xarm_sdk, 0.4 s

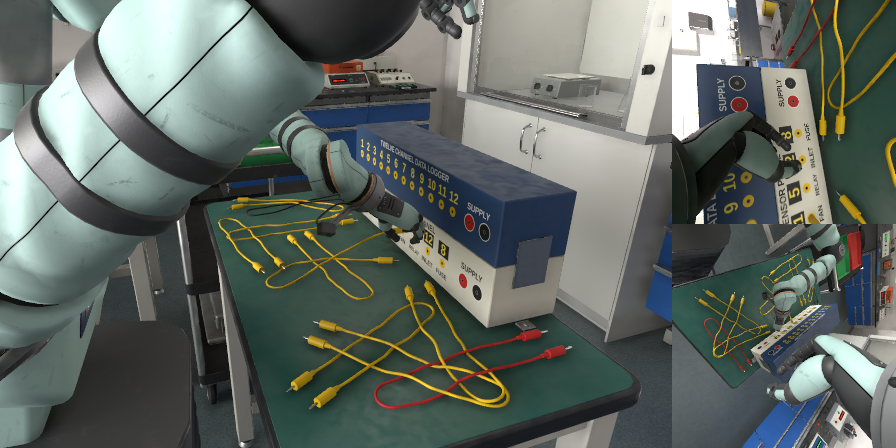R 500 -99 452, 46 -39 -80, 0 90 -44, 8, tips 13 25 105, 13 54 105, 6 37 63. L 568 158 102, 36 52 -77, -82 57 0, 8, tips 13 -24 104, 13 -54 105, 5 -37 62. Base. Camera 255 -554 458, 24 89 -39, 97 -26 -1
right.set_servo_cartesian([499.6, -98.9, 452.2, -151.3, 24.1, -167.3])
right.set_gripper_position(84)
right.move_thumb(12.9, 24.5, 104.7)
right.move_index(12.7, 53.5, 105.5)
right.move_middle(5.5, 36.6, 62.9)
left.set_servo_cartesian([568.4, 157.8, 101.5, 179.9, 39.2, -125.0])
left.set_gripper_position(87)
left.move_thumb(12.8, -24.3, 104.1)
left.move_index(12.9, -53.6, 105.2)
left.move_middle(5.3, -36.7, 62.2)
base.move(0.0, 0.0, 0.0)

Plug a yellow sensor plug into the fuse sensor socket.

right.set_servo_cartesian([499.5, -99.2, 452.2, -151.3, 24.1, -167.3])
right.set_gripper_position(81)
right.move_thumb(13.0, 24.5, 104.7)
right.move_index(13.0, 53.9, 105.8)
right.move_middle(5.5, 37.3, 62.3)
left.set_servo_cartesian([568.0, 125.7, 68.0, 178.5, 40.1, -109.7])
left.move_thumb(12.9, -24.7, 104.1)
left.move_index(12.9, -53.6, 105.8)
left.move_middle(5.1, -36.8, 61.9)
